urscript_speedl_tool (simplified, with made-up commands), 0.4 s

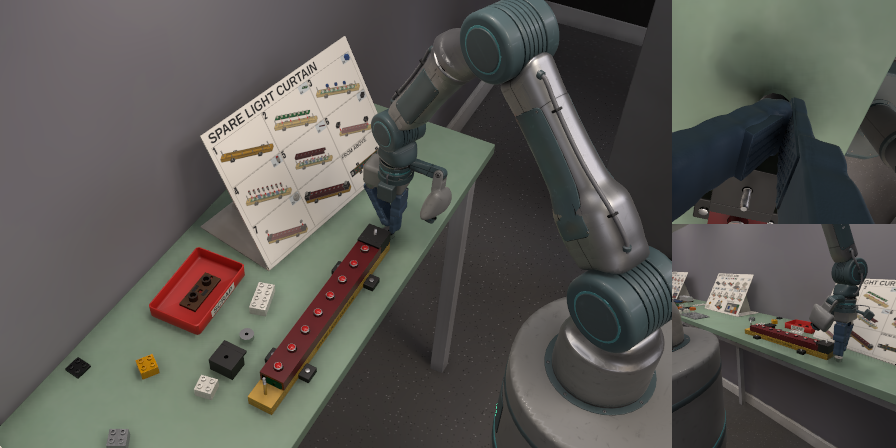R 111 1236 1219, 0 100 0, 87 0 -49, 0. Base. Camera 1276, 0 71 70, 100 0 0

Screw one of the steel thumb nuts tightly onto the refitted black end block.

speedl(in_tool([-0.002, 0.006, 0.000, 0.00, 0.00, 0.00]), a=5)
rq_move(150)
set_base([0.000, 0.000, 0.000])
